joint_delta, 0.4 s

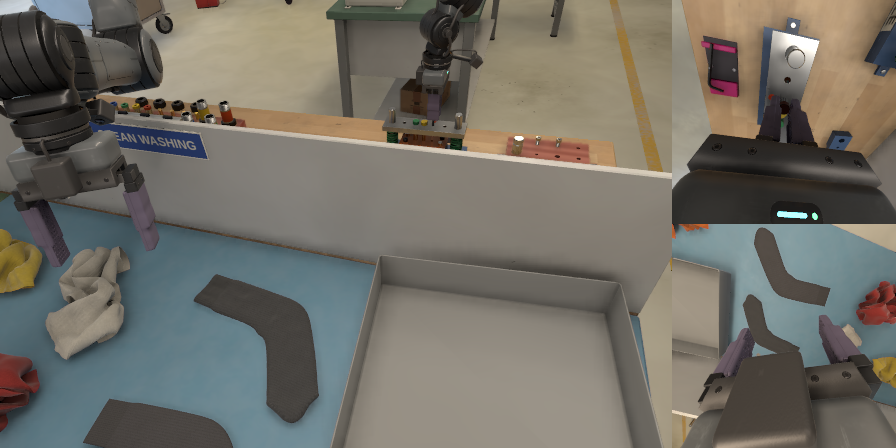R joints 25 -2 -1 92 -6 -103 7, 598 -221 386, 24 0 -97, 0 -100 0, 94. L joints -32 79 -59 119 3 -38 -36, 20 373 149, 1 -1 -100, 87 -48 1, 14. Torso joints 785. Base. Camera 1017 15 727, -75 6 -66, 16 98 -9

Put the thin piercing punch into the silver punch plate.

L510466502461489510490486 B500500500
